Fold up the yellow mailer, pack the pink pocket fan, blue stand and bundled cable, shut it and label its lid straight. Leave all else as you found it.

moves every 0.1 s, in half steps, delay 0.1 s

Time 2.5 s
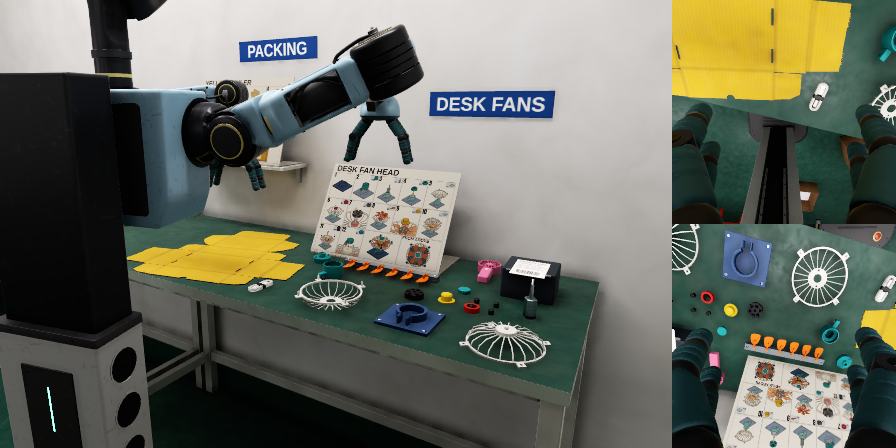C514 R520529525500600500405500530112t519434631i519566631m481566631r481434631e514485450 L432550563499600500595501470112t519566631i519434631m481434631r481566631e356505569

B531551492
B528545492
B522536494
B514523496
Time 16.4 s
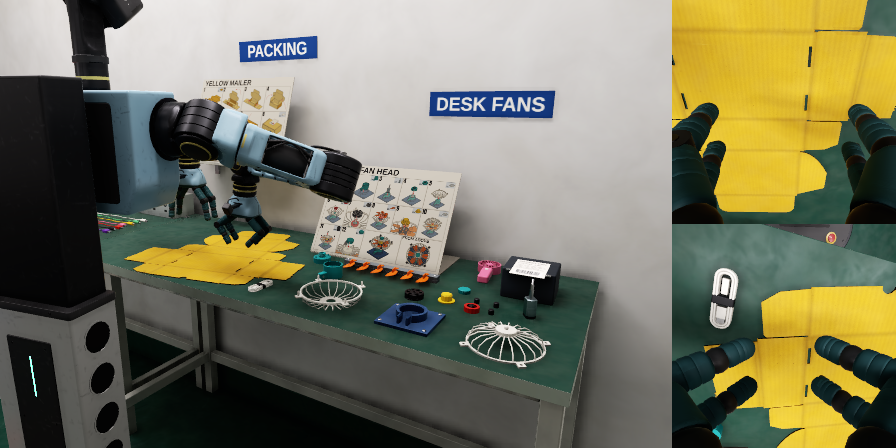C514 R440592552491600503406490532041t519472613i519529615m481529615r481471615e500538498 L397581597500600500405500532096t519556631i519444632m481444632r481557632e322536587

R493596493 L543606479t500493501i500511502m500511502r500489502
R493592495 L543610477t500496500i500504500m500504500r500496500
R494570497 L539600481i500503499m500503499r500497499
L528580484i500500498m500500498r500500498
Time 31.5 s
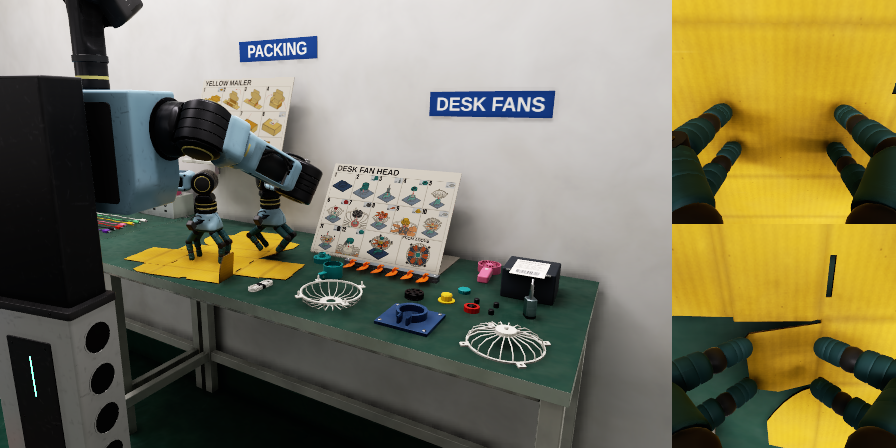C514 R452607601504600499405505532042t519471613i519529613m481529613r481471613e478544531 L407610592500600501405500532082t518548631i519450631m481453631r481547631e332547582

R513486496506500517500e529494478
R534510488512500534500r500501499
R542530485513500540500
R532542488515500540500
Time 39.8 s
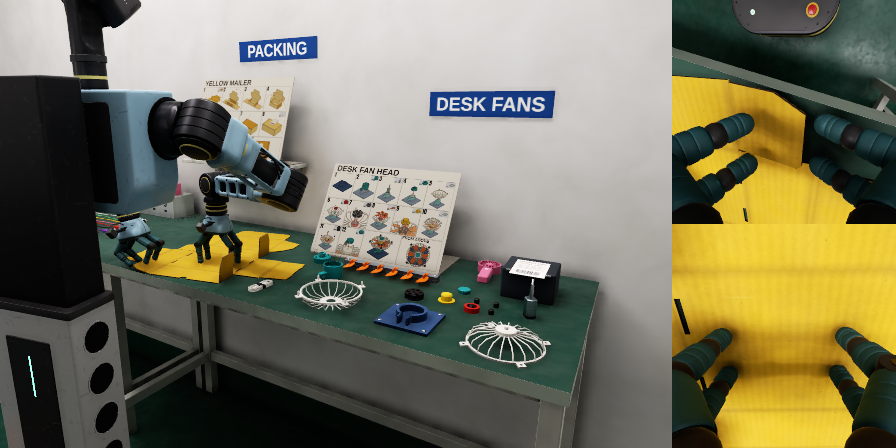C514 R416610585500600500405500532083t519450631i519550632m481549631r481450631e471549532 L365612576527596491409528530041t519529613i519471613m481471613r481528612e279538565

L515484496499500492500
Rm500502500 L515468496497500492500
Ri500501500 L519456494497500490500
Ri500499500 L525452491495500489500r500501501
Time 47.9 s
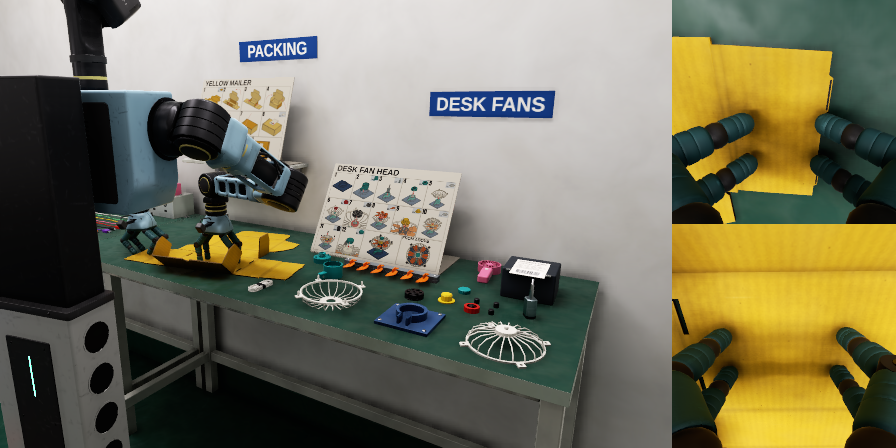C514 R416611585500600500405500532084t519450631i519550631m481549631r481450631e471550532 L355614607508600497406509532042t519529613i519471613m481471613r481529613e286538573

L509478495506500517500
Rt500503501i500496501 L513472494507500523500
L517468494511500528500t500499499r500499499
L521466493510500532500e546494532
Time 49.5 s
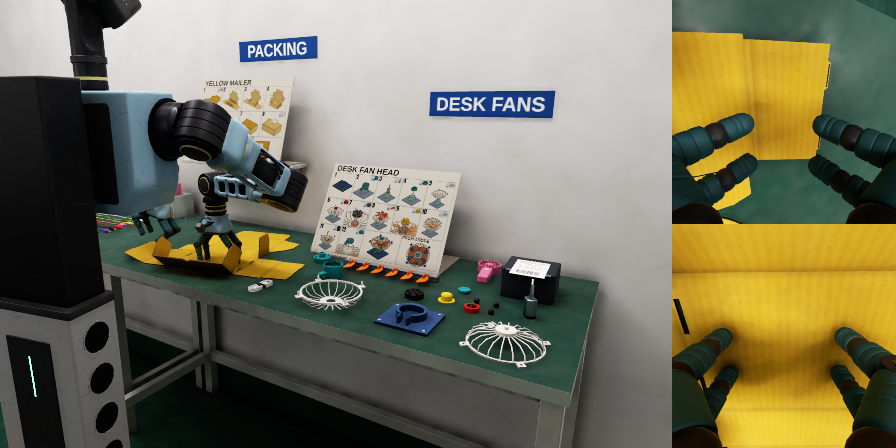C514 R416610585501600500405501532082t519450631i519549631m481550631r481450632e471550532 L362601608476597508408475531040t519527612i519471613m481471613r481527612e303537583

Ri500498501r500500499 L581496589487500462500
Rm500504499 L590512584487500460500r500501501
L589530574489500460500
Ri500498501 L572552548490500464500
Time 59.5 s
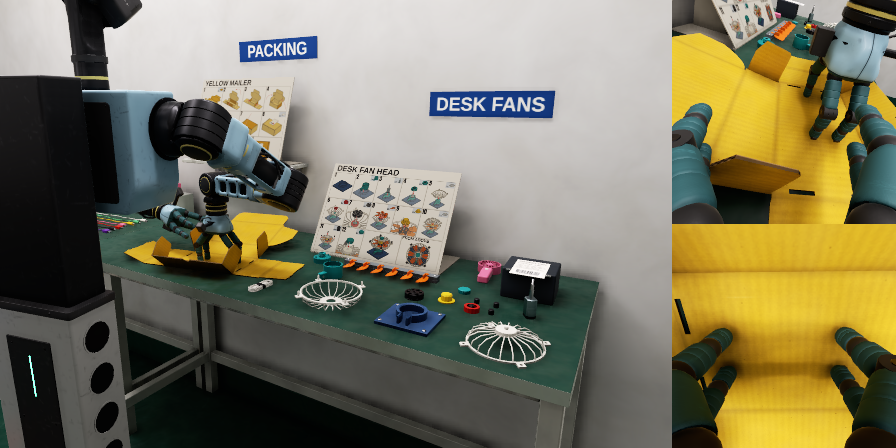C514 R416611585500600499405500532084t519450631i519551631m481551631r481448631e471550532 L394593611589529465469480407112t519566631i519434631m481426627r481566631e301557570

Rt500502500m500499500r500500501 L479474429492498485500m500514506e437502458
Ri500501500 L477488426488496480500m500517507e444508452
L477500428487496476500m500519507e454514450
Ri500499500m500499501r500501500 L480514435485496478500m500520507
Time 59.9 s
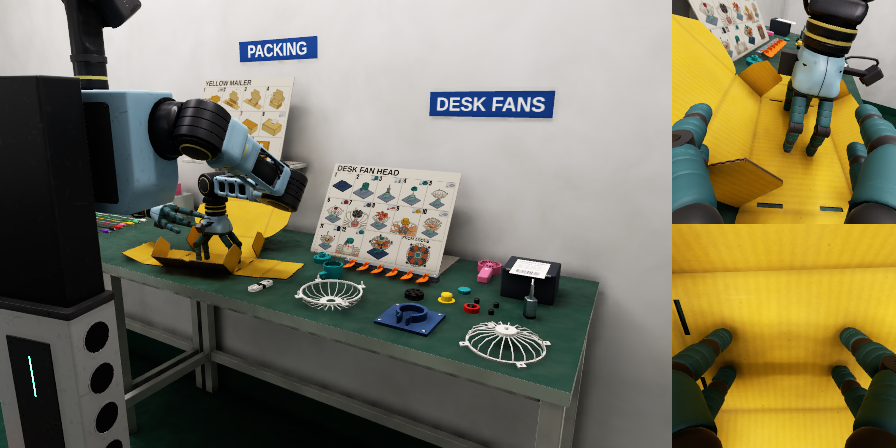C514 R416611585501600500405501532086t519450631i519553631m481551630r481448631e471550533 L391588601592520466469483406112t519566631i519434631m481427628r481566631e292557563

Rm500498501 L485522444486496482500m500518506
Rt500501501i500498501r500502500 L491528459m500513504
L496526471
Ri500497501 Lm500499500
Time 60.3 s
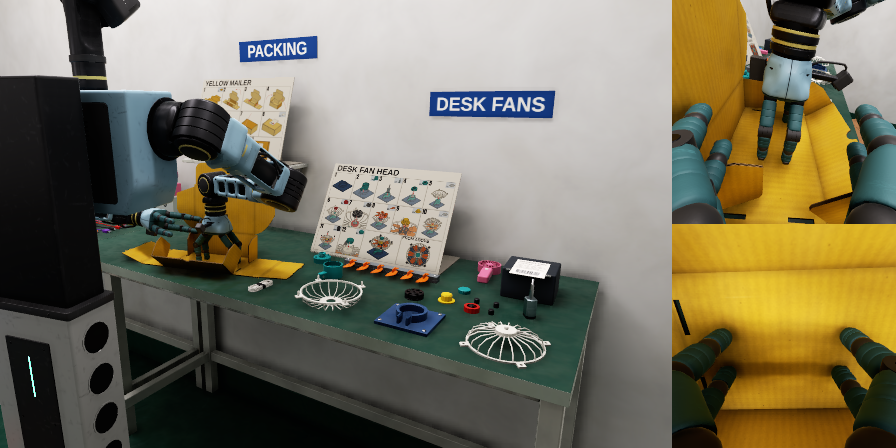C514 R416611585501600500405501532086t518450631i519553631m481551631r481448631e471550533 L389589593594510468470483406112t519566631i519435632m481447635r481566631e288559557

Ri500497501m500498501r500502500 L501518490m500495500
Ri500497501 Lm500493499
Ri500496501r500503500 Lm500493498
Rm500498501 Lm500493498
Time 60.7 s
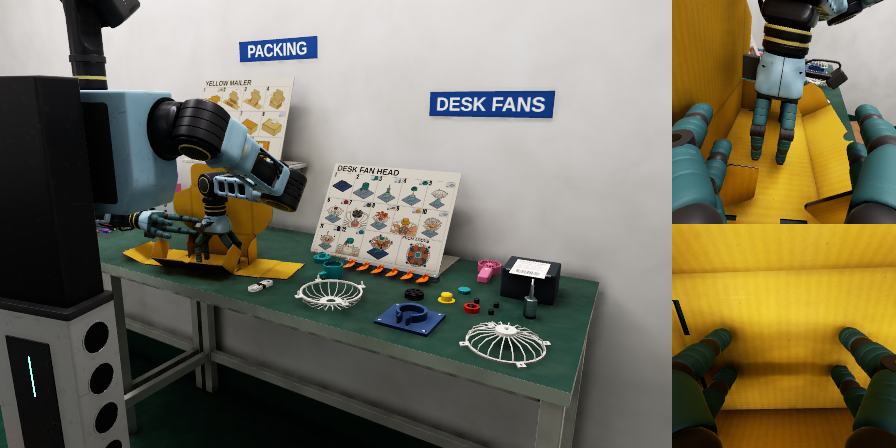C514 R416611585500600500405500532086t518450631i519552631m481550631r481449631e471550533 L389589591594510468469484406112t519566631i519434631m481442634r481566631e288559556

Ri500495500 Lm500493497
Lm500492497
R504516499t501502500 Lm500491496
R503502494i500496500 Lm500490496
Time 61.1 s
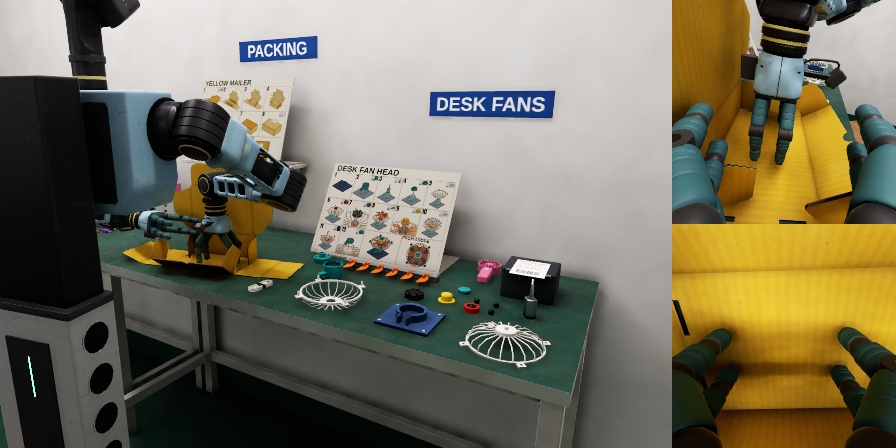C514 R416611585500600500405500532084t518450631i519550631m481550631r481451631e471550533 L389589591594509468469484406112t519566631i519434631m481439633r481566631e288559556

R501482490500500502500i500496501 Lm500490496
R500454484499500506500m500497501r500500501e523482497 Lm500489496
R498426482501500510500t500504500i500494500m500496500r500504500 Lm500488495
R501408478500500518500t499510492i500487486m500490490r500512487 Lm500487494
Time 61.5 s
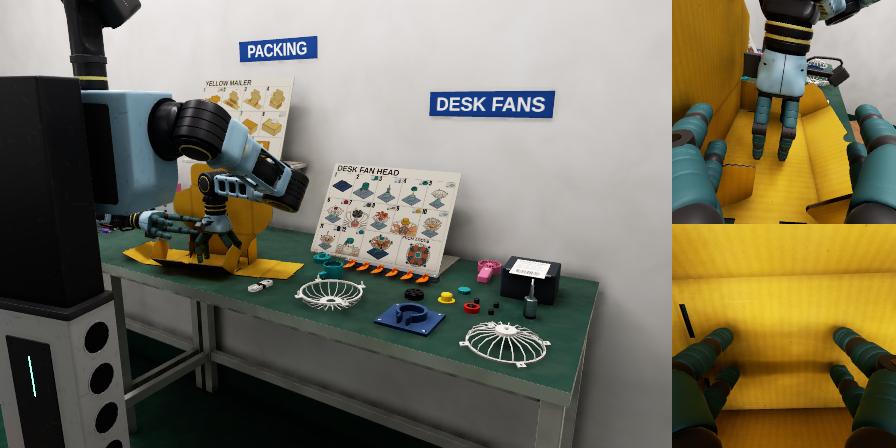C514 R416607583499600500405499532079t519452631i519547631m481549632r481451631e473548532 L389589591594509467469485406112t519566631i519434631m481438633r481566631e288559556

R501404476499500526500t499513487r500511488 Lm500487494
R504406468500502534500t500516483i500486483m500484483r500516483 Lm500487494
R503414458501502542500t500506497i500497500m500493499r500505500 Lm500486494
R503432442500504548500t501498499i500500498m500499497r500501497 Lm500486493
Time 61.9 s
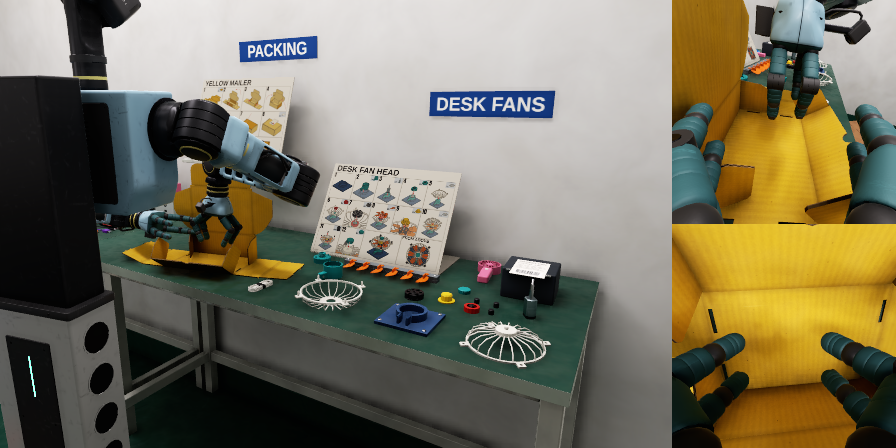C514 R416592579485599501406486532048t518468617i519532617m481535620r481466618e481545527 L389589591594509467469484406112t519566631i519434631m481438632r481566631e288559556

R501454428501506555500t501502498i500499498m500496496r500503497 Lm500485493
R500472419500508559500t501507495i500489494m500490495r500510494
R499486413500508561500t500501497i500499497m500500497r500501497 Lm500484493
R497492413500508561500t500501499i500497499m500498499r500503499 Lm500484492
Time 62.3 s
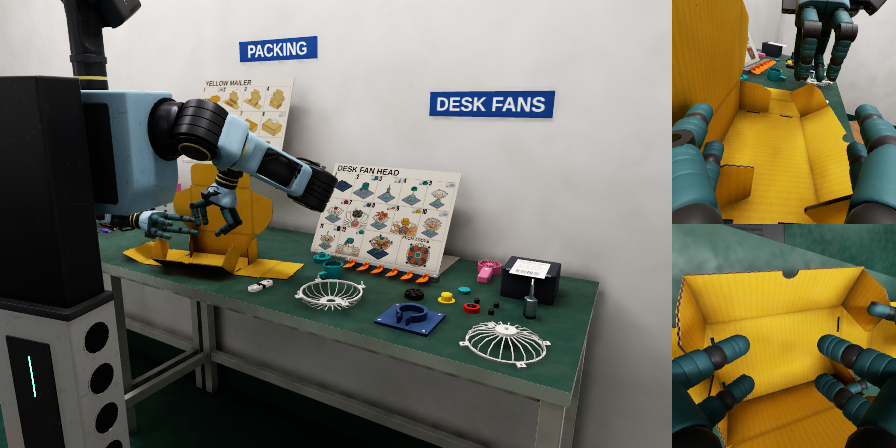C514 R415585568458591503415460535041t519471615i519528616m481530617r481471616e492547510 L389589591594509467469484406112t519566631i519434631m481436632r481566631e288559556

R497496411500508561500t500506496i500491495m500490495r500510495
R497508417501508557500t500500499i500500499m500500499r500500499 Lm500485492
R496522423502508549500t500504498i500494497m500494497r500506497
R493538443502506534500t500497500i500505500m500504498r500495500
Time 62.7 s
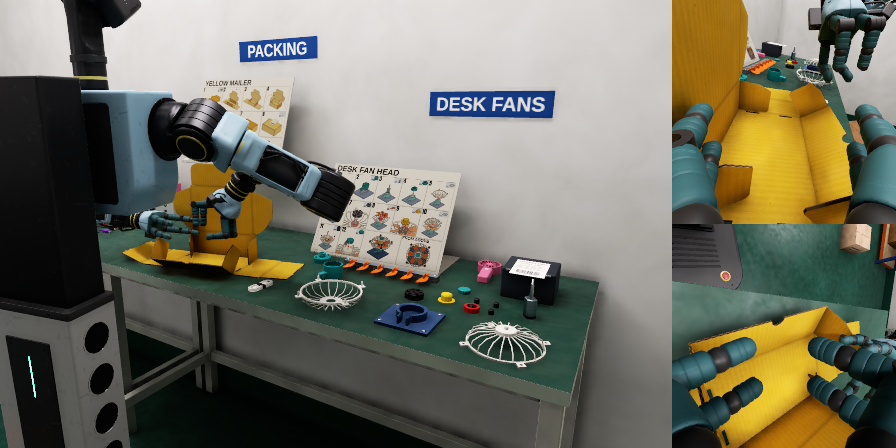C514 R414584554432573505434436538035t519473613i519524613m481526615r481475613e499545489 L389589590594509467469484406112t519566631i519434631m481435631r481566631e288559556

R495548463499504520500m500502498 Lm500485492
R496542481t500498500r500496500 Lm500485492
R497528494
hold
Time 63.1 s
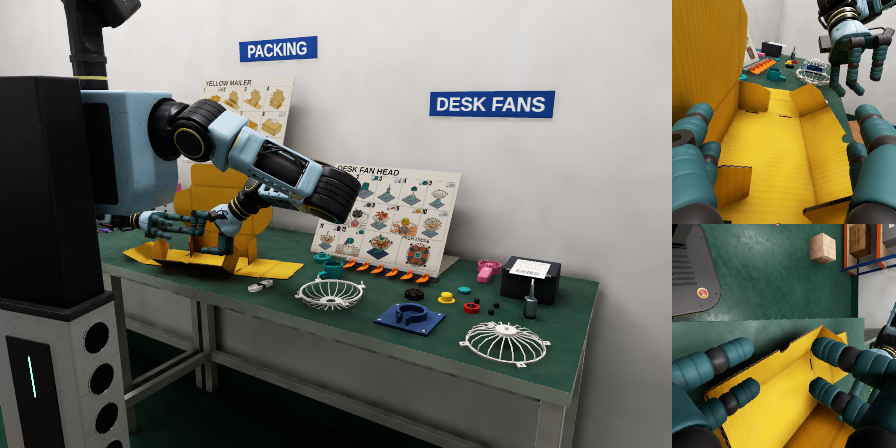C514 R413590547424565507443428539040t519471613i519528613m481528613r481472613e499544482 L389589590594509467469484406112t519566631i519434631m481435631r481566631e288559556

hold
Lm500484492
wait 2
Lm500484492
R501502506
R501502508 Lm500484492
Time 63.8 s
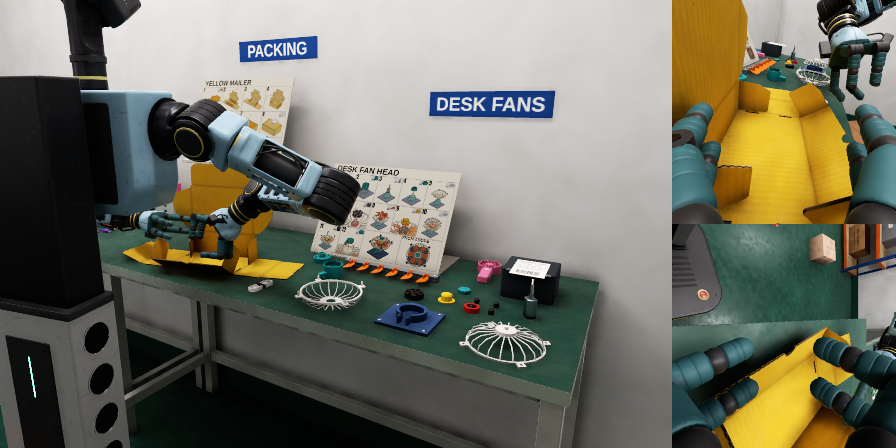C514 R413591547424565507443428539041t519471613i519528613m481528613r481472613e499544482 L389589590594509467469484406112t519566631i519434631m481434631r481566631e288559556

hold
hold
hold
R509500527500498500500
R516498548500496500500
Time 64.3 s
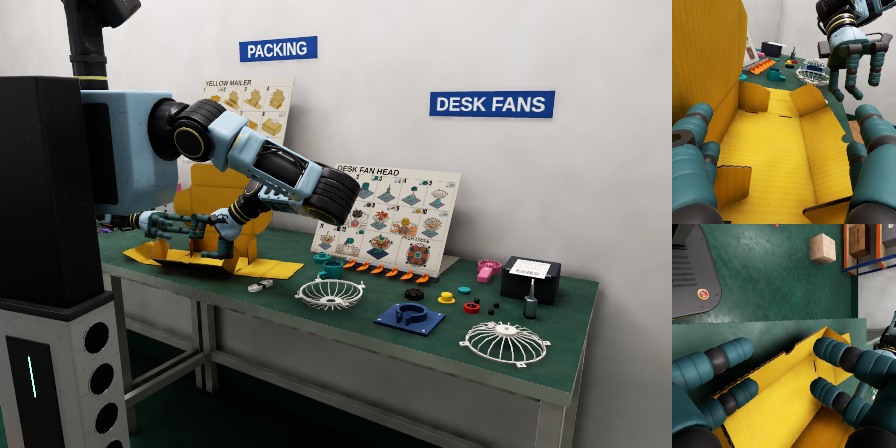C514 R413591547424565507443428539041t519471613i519528613m481528613r481472613e499545483 L389589590594509467469484406112t519566631i519434631m481434631r481566631e288559556

R522492567 Lm500484493
R523488574
R521490573
R520496575 Lm500487492
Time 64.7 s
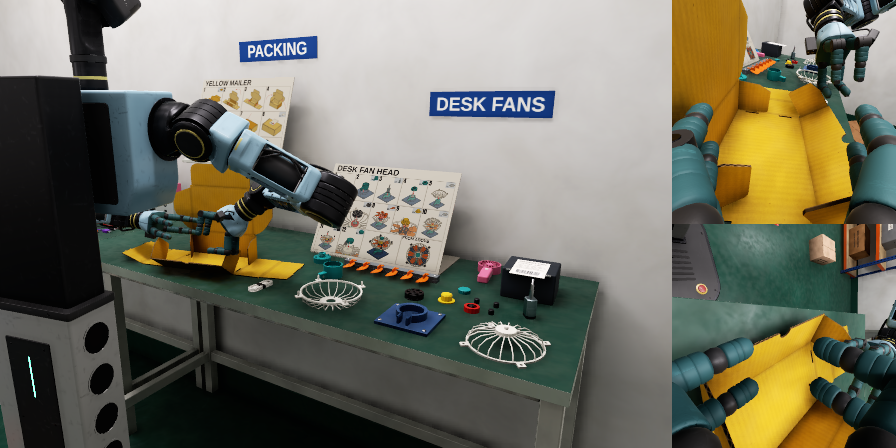C514 R417590556424565506442428538041t519471613i519528613m481528613r481472613e497548489 L389589590594509467469484406112t519566631i519434631m481431631r481566631e288559556

R521506571r500499500
R520514567 Lm500489493
R515520554r500497501e487510535 Lm500489493
R511522540r500495502
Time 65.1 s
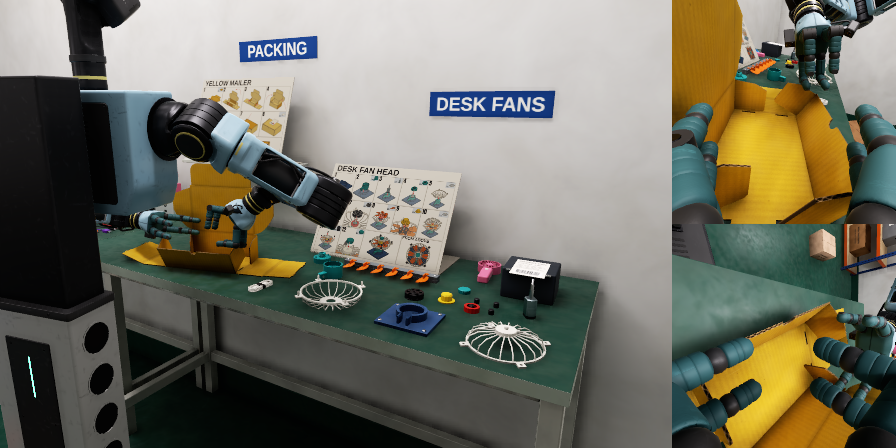C514 R420589566424565506441429538041t519471613i519528613m481528613r481475611e494550496 L389589590594509467469485406112t519566631i519434631m481432631r481566631e288559556

R507520525r500494503 L496524501500498500500
R502516512r500493503 L493530493511496495500
Rr500492504 L491538491523496491500m500488494
R498510502r500491504 L493540491528496489500
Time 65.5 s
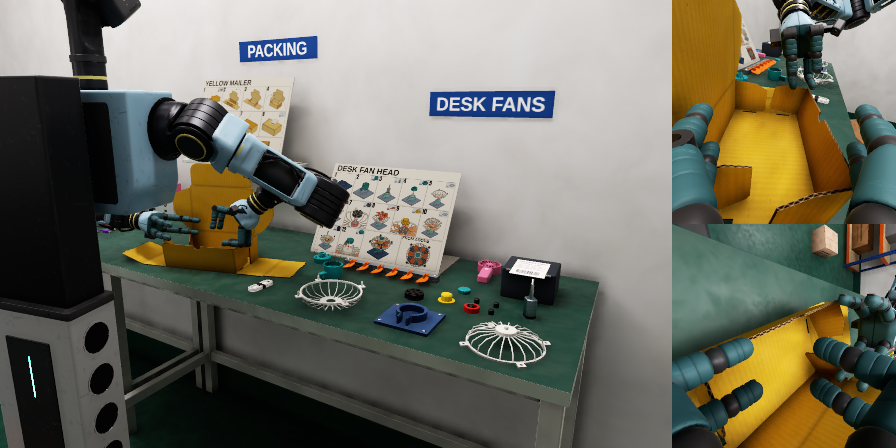C514 R421591570425566506440429538041t519471613i519528613m481528613r481476611e494550499 L389590590594509468469491405112t519566631i519434631m481432630r481566631e287560554

R498500502r500490505 L495536495519498492500
R498486502r500489504 Lm500493496
R501504506500500500500r500489504 L501502508496500501500m500498499
Lm500502501r500495502
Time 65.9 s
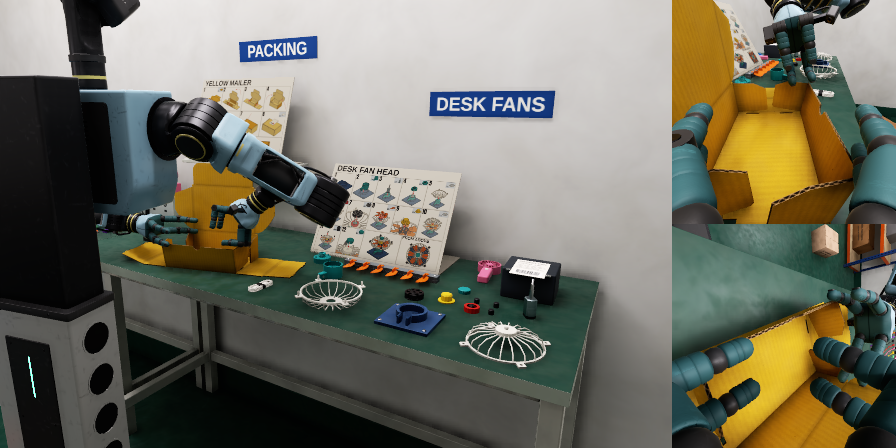C514 R421589570425566506441429538041t519471613i519528613m481528613r481470614e494550499 L388591588595510470470500405112t519566631i519434631m481424626r481571629e286560553

Lm500503502r500492503
Rr500494501 Lm500504502
Rr500495501 Lm500504502r500494502
Lm500504502r500495502
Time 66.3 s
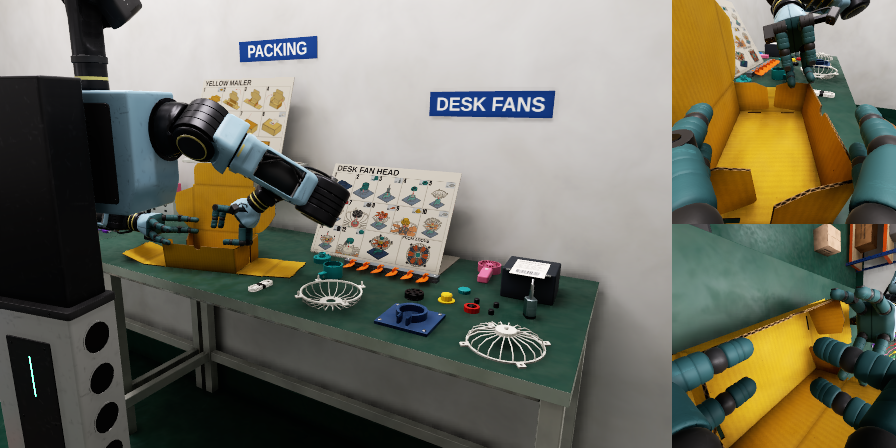C514 R421590572426567506439430538041t519471613i519528613m481528613r481470614e494550499 L389590590595510470470498405112t519566631i519434631m481428628r481567631e286560553

R499508496499498504500r500495500 L500508500498500500500m500505503r500495502
R500512498497494508500r500496500 L500510500492498499500m500506503
R502516498497494510500 L502514500488496500500m500506503
R504520499 L502516500484494502500m500506502
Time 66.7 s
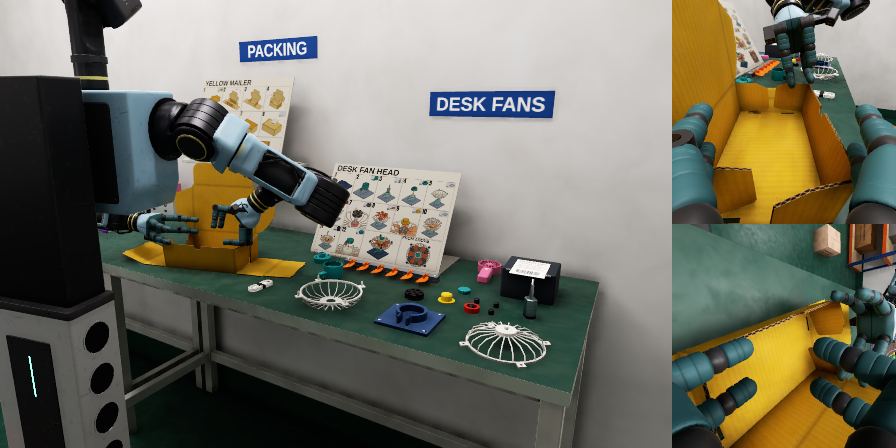C514 R421590572425566504439429537041t519471613i519528613m481528613r481471613e494550500 L389590589595509470471497404112t519566631i519434631m481432630r481565631e287560553

R504520499 L504516501486494502500
L504516501488496502500
Lr500499500
R497516496497500506500r500492504 Lm500499500r500502499
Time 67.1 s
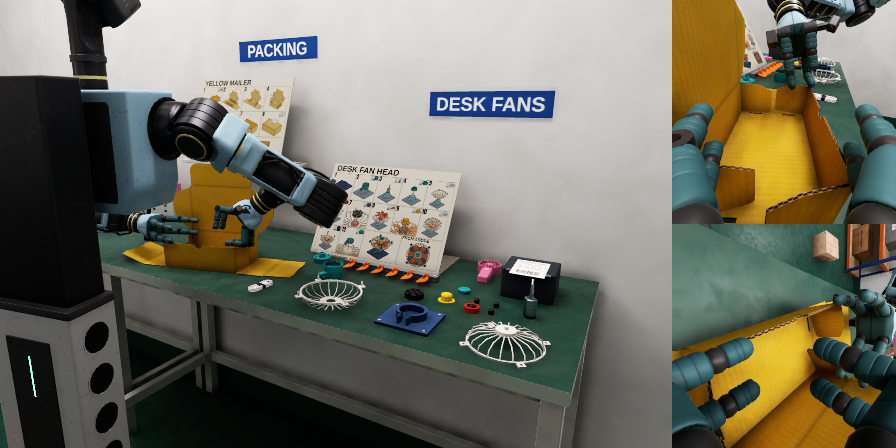C514 R423591572425566503439429536041t519471613i519528613m481528613r481473611e493550500 L389590590596508473473494404112t519566631i519434631m481436632r481562632e287561553

Rr500491504 Lr500503499
Lr500504499
Rr500490505 Lm500498499
Rr500489505 L500514500485500504500
L498510498477500505500m500498499
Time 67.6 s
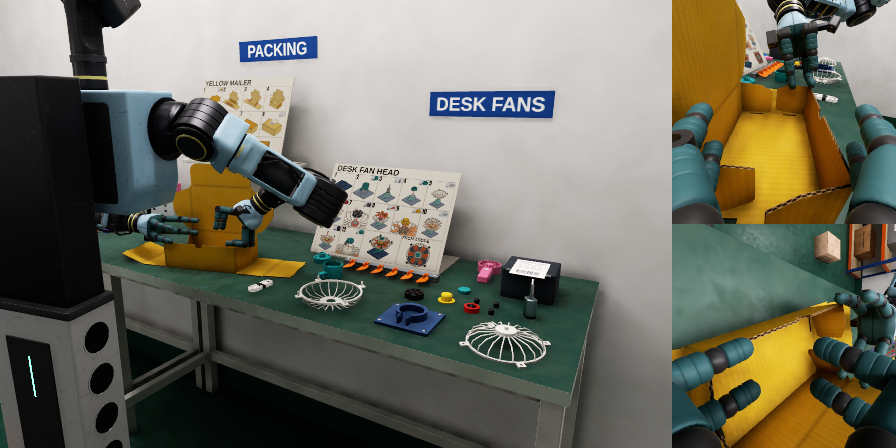C514 R423591572425566503439429535041t519471613i519528613m481528613r481474611e493551501 L389590590596508473473494404112t519566631i519434631m481436632r481566631e287561553

Rr500488505 Lm500497499
L499516494488500502500m500497499
L497524492500500500500
Rr500488505 L497530492508500497500m500498499
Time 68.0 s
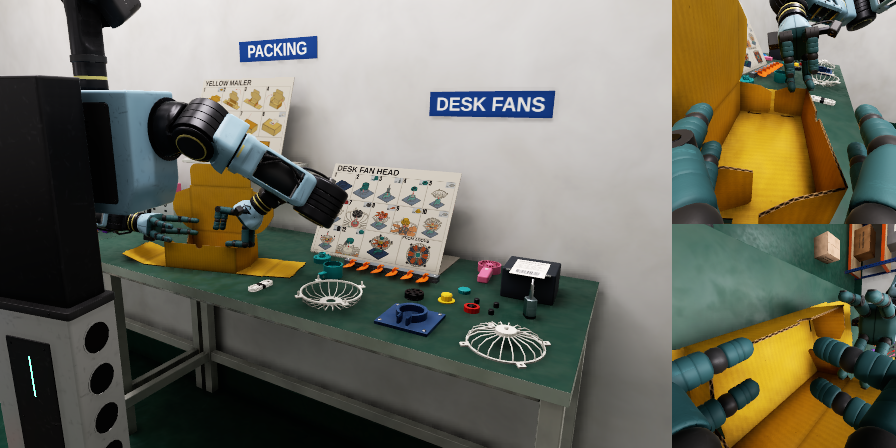C514 R423591572425566503439429535041t519471613i519528613m481528613r481472612e493551501 L389590590596508473473490404112t519566631i519434631m481434631r481566631e286561552

L497532494513500496500
L499534496513500496500
L498532498508500497500
Lm500501500
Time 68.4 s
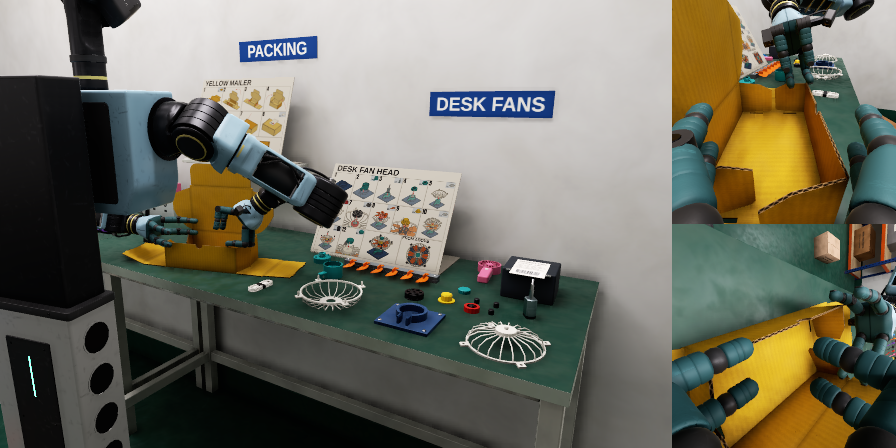C514 R423591572425566503439429535041t519471613i519528613m481528613r481472613e493551501 L389592588596508474473504404112t519566631i519434631m481432630r481566631e287562551

R497508496 L500524500494500501500
R497496494 Lm500501501
R499482492 Lm500501501
R499464494r500490503 Lm500502501r500499500
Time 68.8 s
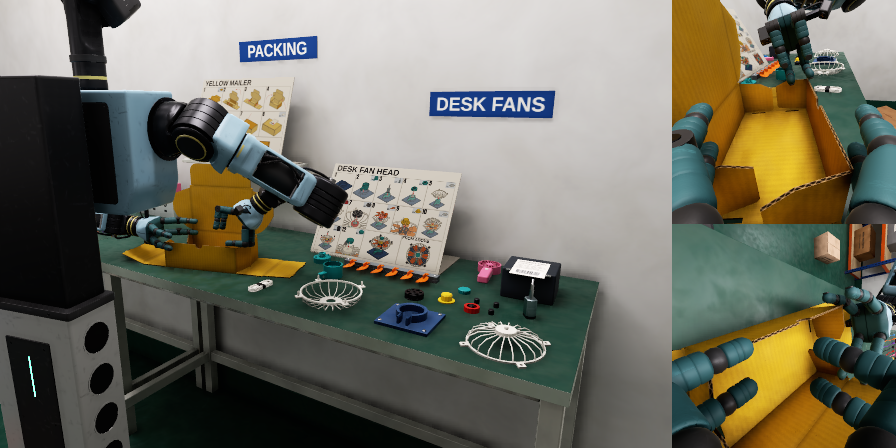C514 R423590571425566502439429536041t519471613i519528613m481528613r481469615e493550500 L389592588596508474473508404112t519566631i519434631m481432630r481567631e287562550

R512460502502500500500r500493501
R539472509506498489500r500502497 Lm500504502r500497501
R570492517511498475500r500505496 Lm500504502r500496502
R598506521517496466500r500505496 Lm500505502
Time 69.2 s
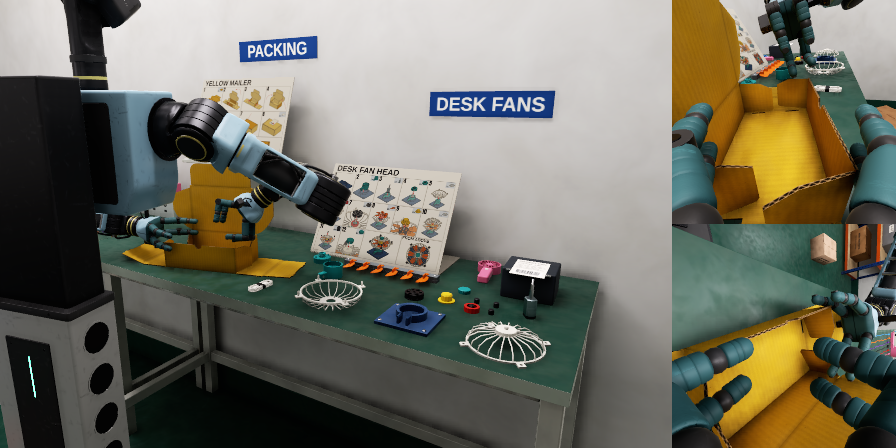C514 R425585571426567503438430534041t519471613i519528613m481528613r481467616e495547499 L389592588596508474473508404112t519566631i519434631m481432630r481568630e287562550

R614514523518496458500 Lr500495502
R620518522518496454500
R617526517514496451500 Lm500505502r500494502
R608534510507496448500 Lm500505502
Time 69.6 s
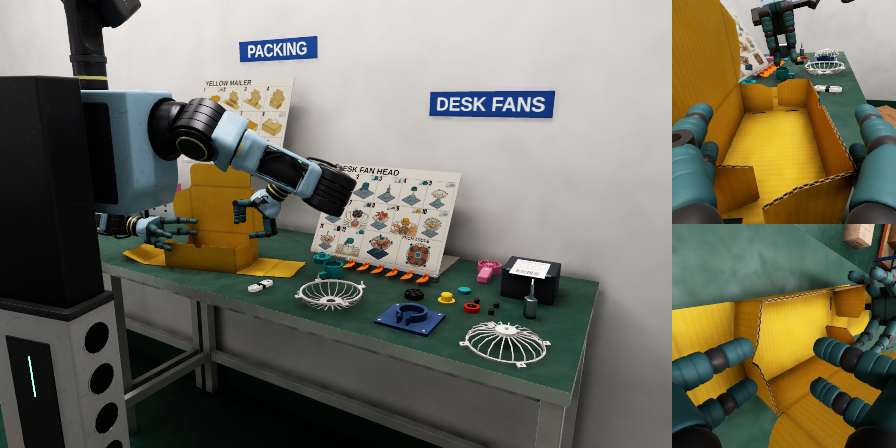C514 R443587574442581509423441527041t519471613i519528613m481528613r481471613e499542497 L389592588596508474473508404112t519566631i519434631m481432630r481567631e287562550

R595542500499496447500 Lm500506503
R586550491493498447500
R578558486489500448500
R573570483486500450500
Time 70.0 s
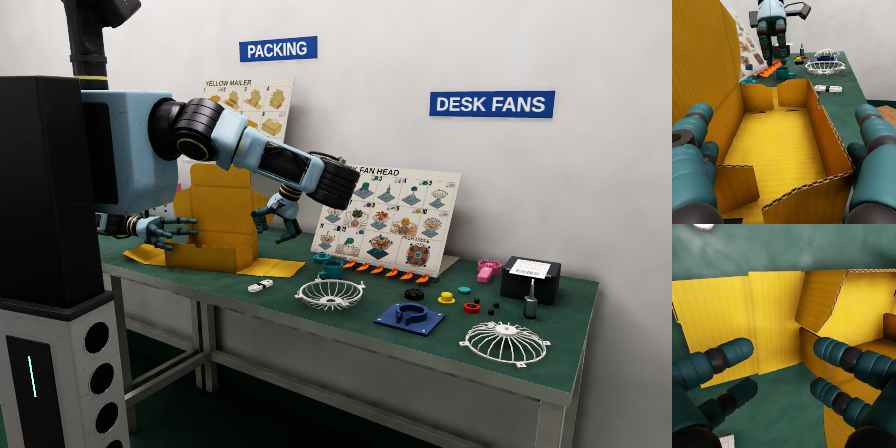C514 R458594574465593509410464525041t519471613i519528613m481528613r481471613e500540497 L389592588596508474473508404112t519566631i519434631m481432631r481566631e287562550

R558582485488500456500e494506515 Lm500507502
R538592491490500468500
R517586496494500481500 Lm500508502
R506560499
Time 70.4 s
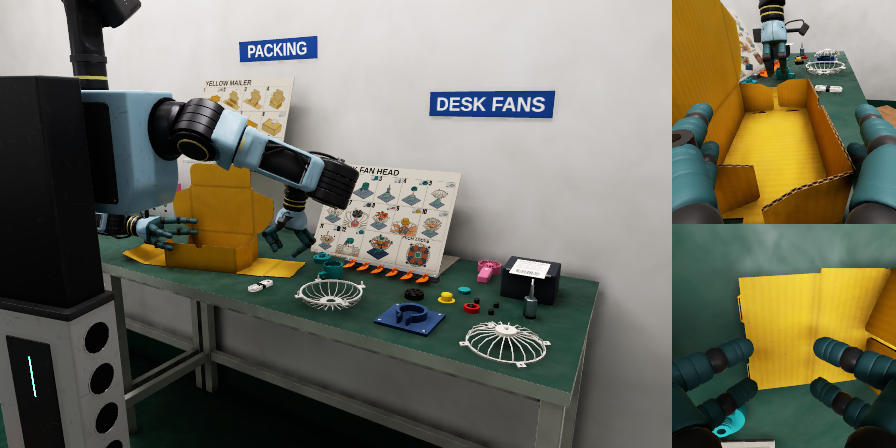C514 R468606572486599503404486526041t519471613i519528613m481528613r481471613e498542499 L389592588596508474473508404112t519566631i519434631m481433631r481566631e287562550

hold
hold
hold
Lr500496502
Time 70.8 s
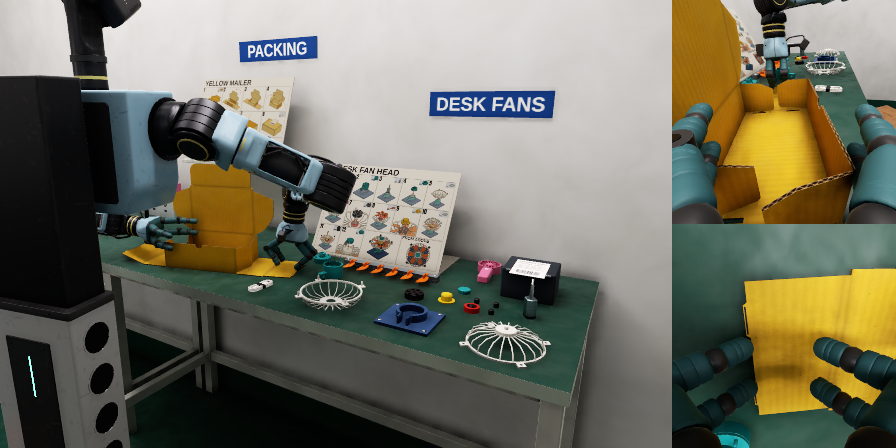C514 R468612572489599502404488526041t519471613i519528613m481528613r481471613e498543499 L389592588596508474473508404112t519566631i519434631m481434631r481566631e287562550

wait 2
Lm500506503
hold
R500500500 Lm500506503
hold
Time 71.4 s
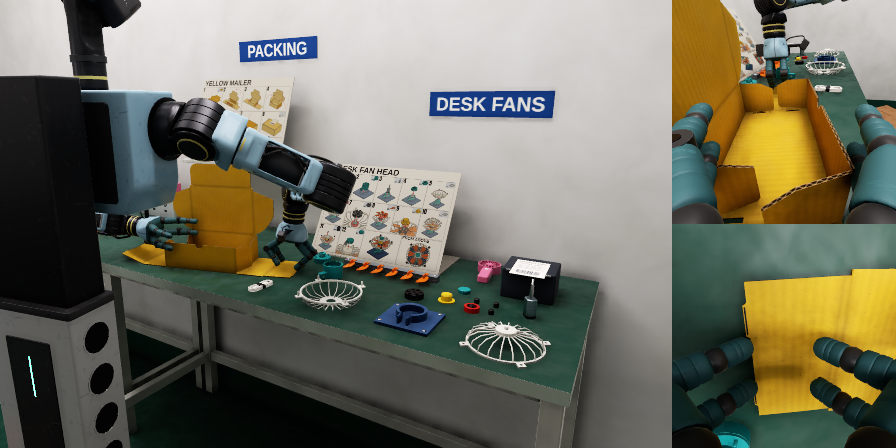C514 R468612572489599503404488526041t519471613i519528613m481528613r481471613e498543499 L389592588596508474473508404112t519566631i519434631m481433631r481566631e287562550

hold
hold
R501514508
R502524512500500498500 Lr500497501
R500524512
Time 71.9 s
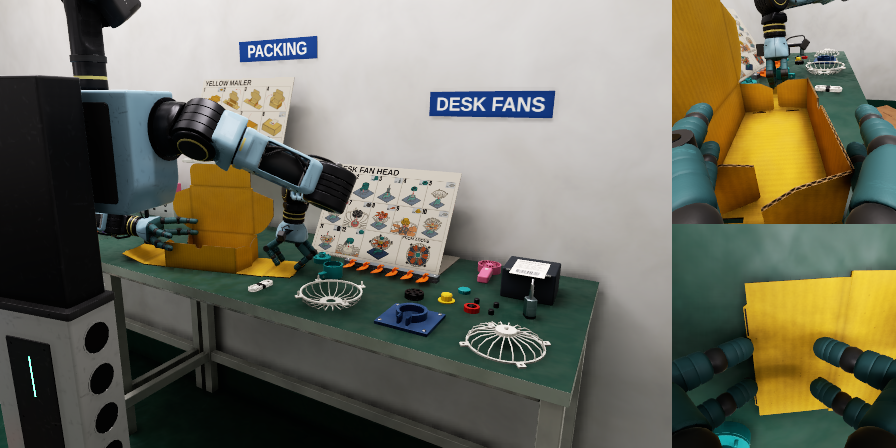C514 R468612572489599503404488526041t519471613i519528613m481528613r481471613e497544500 L389592588596508474473509404112t519566631i519434631m481433631r481566631e287562550

R495516509 Lm500508503
R491508507
R489504505 Lm500508502
R489500505
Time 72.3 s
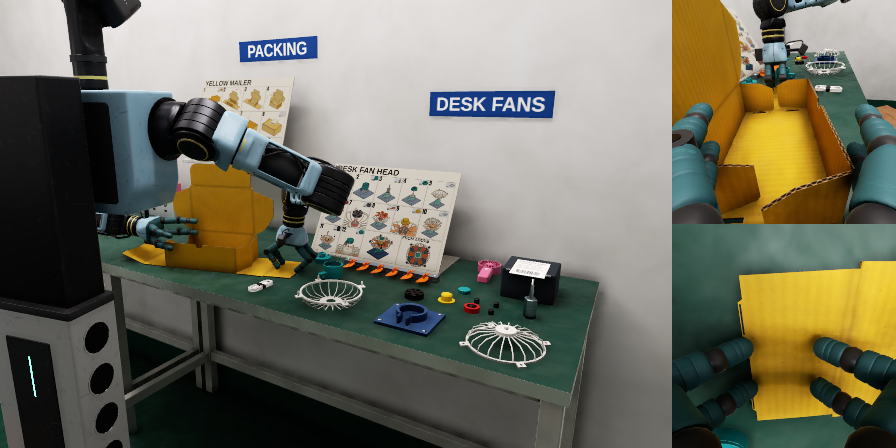C514 R468615573490599503404489526041t519471613i519528613m481528613r481471613e497544501 L389592588596508474473509404112t519566631i519434631m481433631r481566631e287562550

R489498505
R491494505498500498500
R494492503497500494500t500501499r500501499
R492486503496500487500
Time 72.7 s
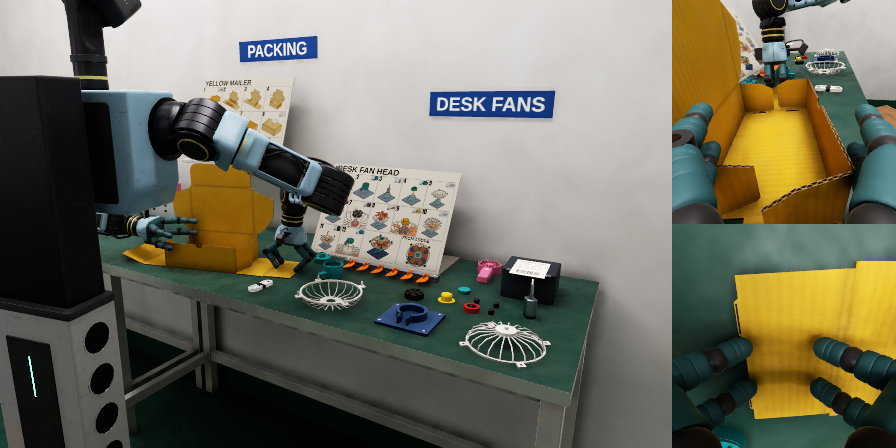C514 R468614573491600502404490526042t519470614i519528613m481528613r481470614e497544501 L389592588596509474473509404112t519566631i519434631m481434631r481566631e287562550

R489480505494500481500
R485474506493500477500 Lm500507503
R483470508491500473500t500502498r500502498
R477466509492498469500
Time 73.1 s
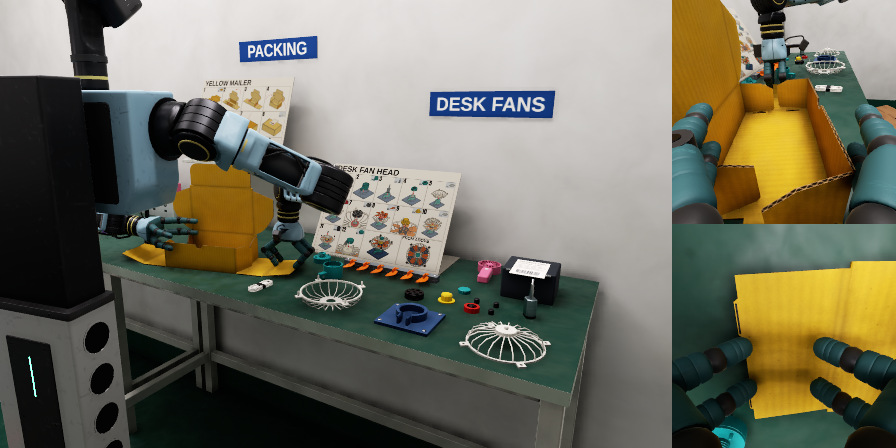C514 R467611573501600500404501527042t519470614i519528613m481528613r481470614e496544505 L389592588596509474473509404112t519566631i519434631m481434631r481566631e287562550

R472468511490498466500 Lm500507503
R468470512490498466500t500502498r500502498
R466474512490500466500t500502498
R462476513490500466500
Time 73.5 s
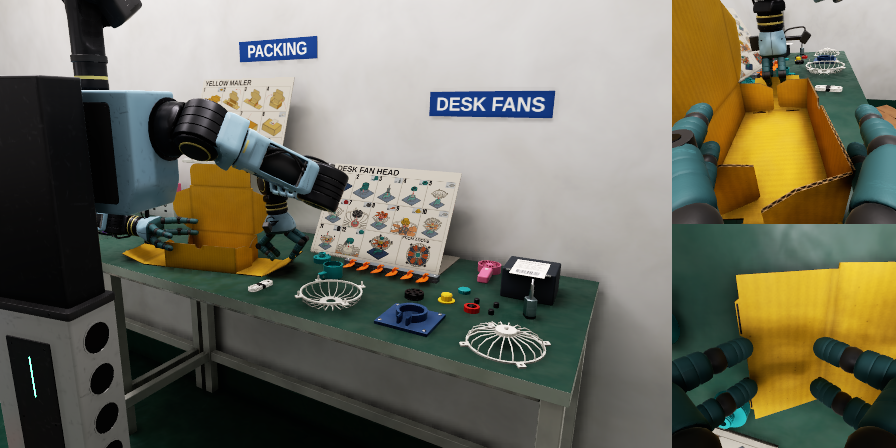C514 R465606574518598495405519526041t519471613i519528613m481528613r481471613e492545513 L389592588596509474473509404112t519566631i519434631m481433631r481566631e287562551

R462480513490500468500r500502498
R466488512493500475500 Lm500508503
R479494509
R504492501501500504500
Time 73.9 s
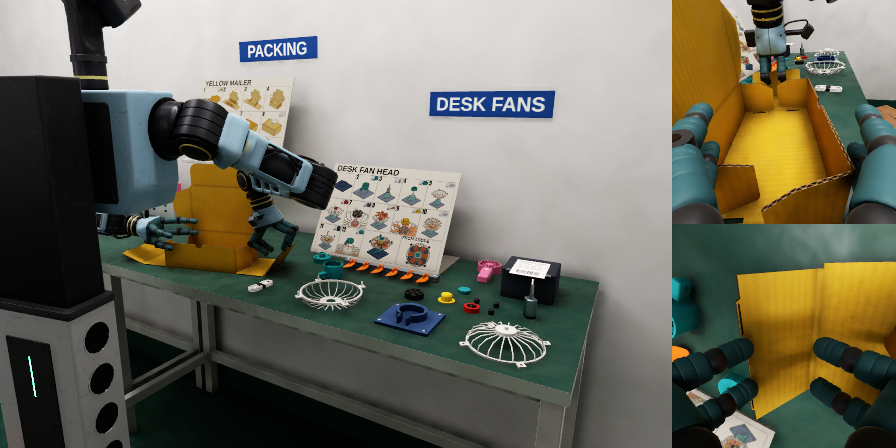C514 R460602575534593491410536525040t519472612i519528613m481528613r481472612e487545520 L389592588596508474473509404112t519566631i519434631m481434631r481566631e287562550

R527484491505498523500
R532458484511500540500
R519436480513500552500t500499501r500499501
R479436487511502556500
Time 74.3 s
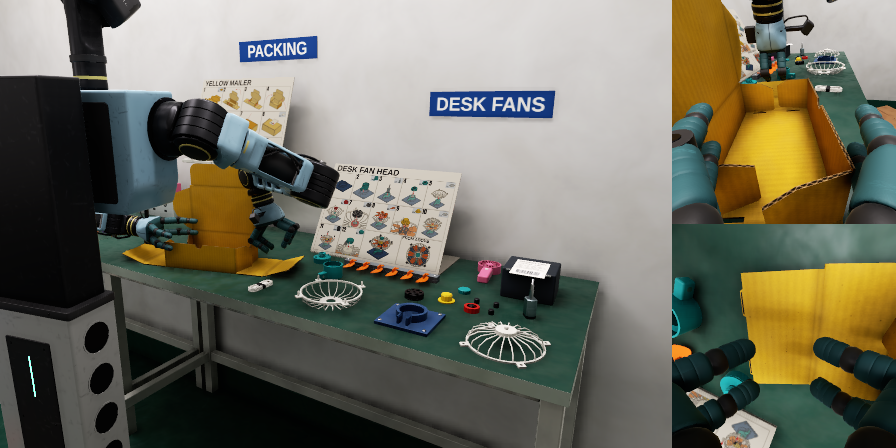C514 R463598574523597494406524526039t519473611i519528613m481528613r481473611e493542513 L389592589596508474473509404112t519566631i519434631m481434631r481566631e287562550

R440450498507502557500
R404472512501502557500t500499501r500499501
R387492518497502554500
R387518520496502548500 Lm500507502
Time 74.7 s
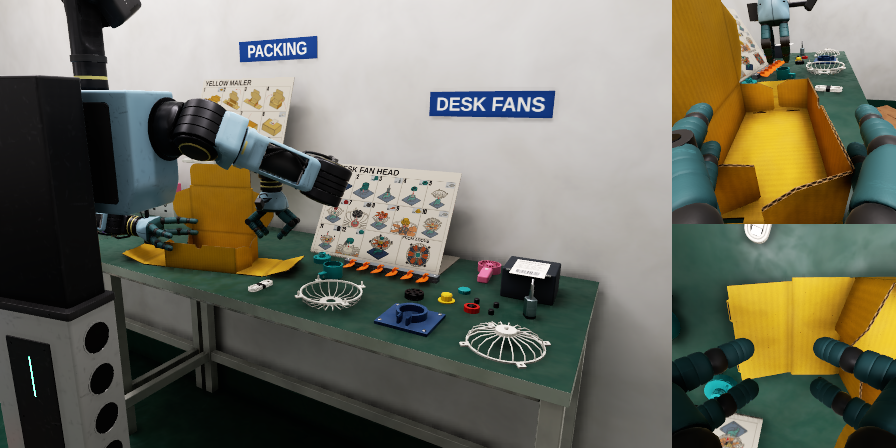C514 R453591573493600497404494527041t519471613i519528613m481528613r481472613e494543510 L389592588596508474473509404112t519566631i519434631m481434631r481566631e287562550

R401544519497502540500e471534518
R432566513497502526500
R458576513498502516500 Lm500507502
R467560522500502512500
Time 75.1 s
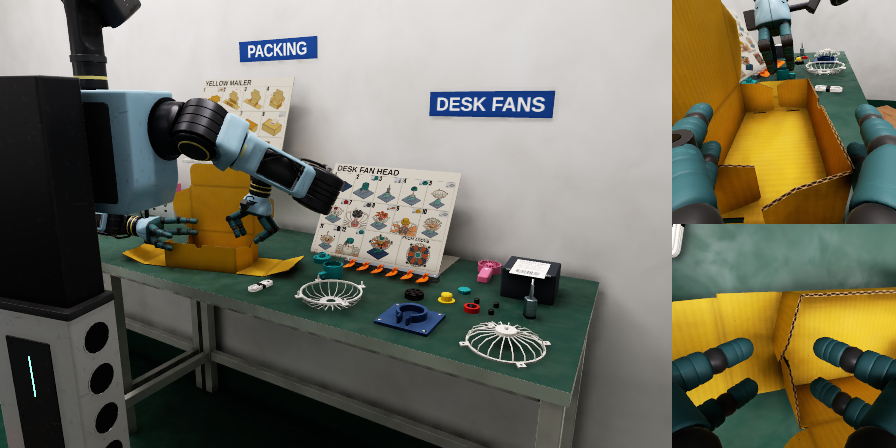C514 R438597575474596495407476528041t519471613i519528613m481528613r481471613e490548512 L389592588596508474473509404112t519566631i519434631m481435631r481566631e287562550

R461534535504502515500
R455512538506502519500
R451500532507502521500 Lm500506502r500496501
R451496520508502519500
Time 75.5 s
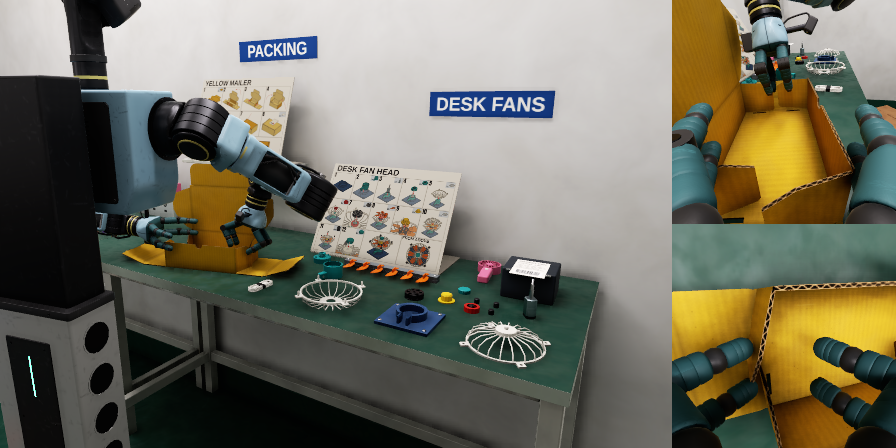C514 R432602580466594496410468529041t519471613i519528613m481528613r481471613e486551515 L389592588596508474473509404112t519566631i519434631m481435631r481566631e287562550

R446496509506502517500
R440498498504502513500 Lr500497501
R437500488503500510500r500503498 L496518499m500509504
R440502478r500504497 Lm500511505
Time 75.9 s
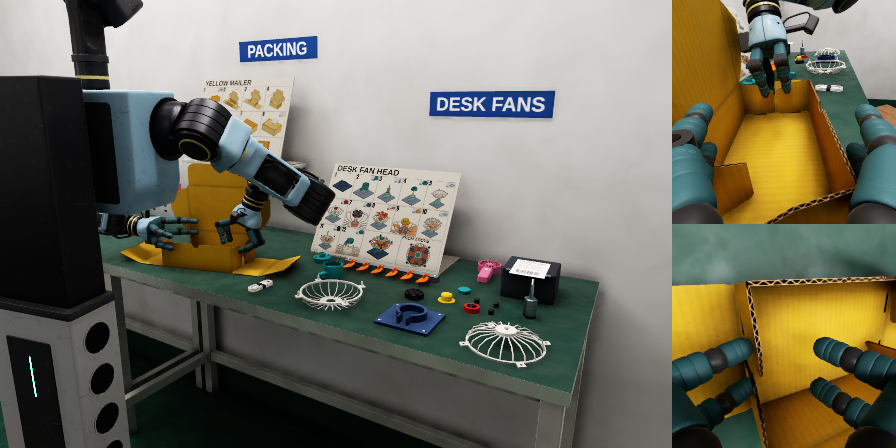C514 R426602581459591500413461530041t519471613i519528613m481528613r481468615e485553514 L389593589596509474473509404112t519566631i519434631m481430629r481566631e287562550

R451502471 Lm500512505
R467502472r500504497 Lm500512505
R483500478r500502499 Lm500512505
R492502487r500499500 Lm500513505
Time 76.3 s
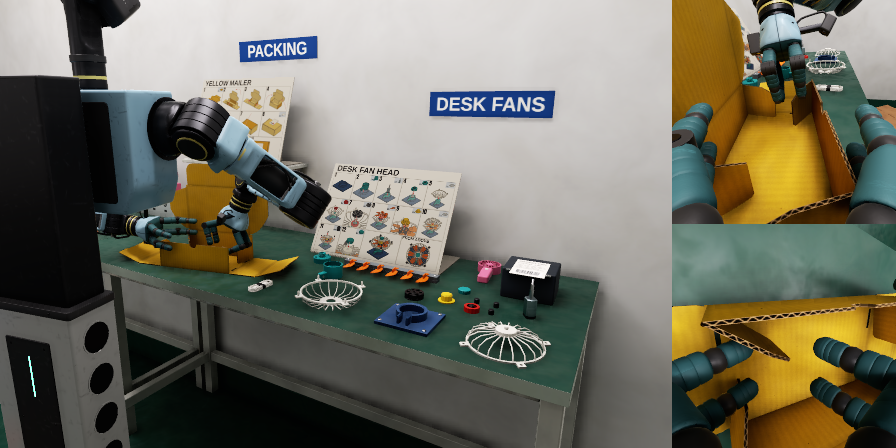C514 R418602577457590501414458529041t519471613i519528613m481528613r481472612e484555513 L388593589596509475474508404112t519566631i519434631m481431630r481565631e287562550

R501498496r500499501 Lr500498502
R520488517 Lm500514505
R542472534499500496500 Lm500515505
R568450535497498492500
